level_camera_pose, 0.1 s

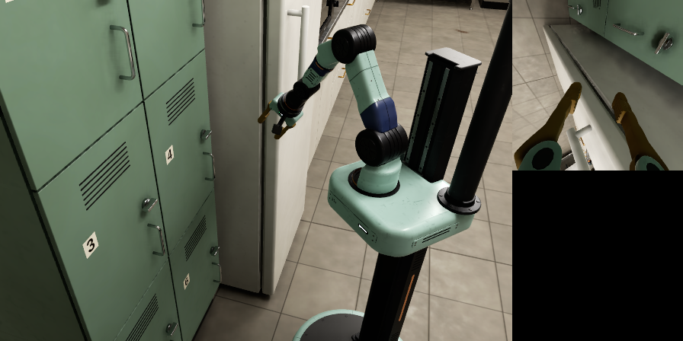R 46 657 1140, -37 79 49, -72 -58 39, 52. Camera 1597, 0 58 81, 100 0 0
R512664535463579549428442539052

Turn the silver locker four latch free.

R506667535449570550435430531047
